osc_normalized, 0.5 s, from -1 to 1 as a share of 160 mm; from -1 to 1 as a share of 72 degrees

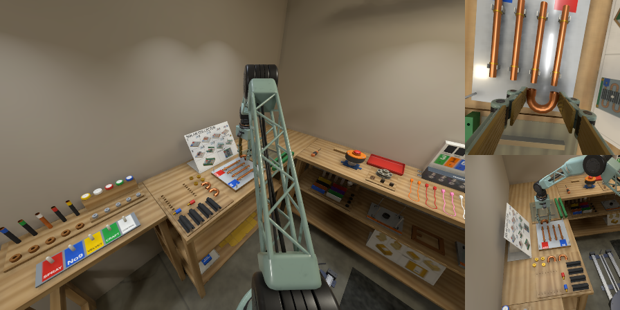R 727 -669 87, 0 0 -100, 100 -2 0, 68. Base. Camera 43 147 759, 60 -60 -53, -71 -71 0

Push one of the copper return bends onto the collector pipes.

[-0.001, 0.023, -0.177, 0.000, 0.000, 0.000, 0.33, 0.000, 0.000, 0.000]
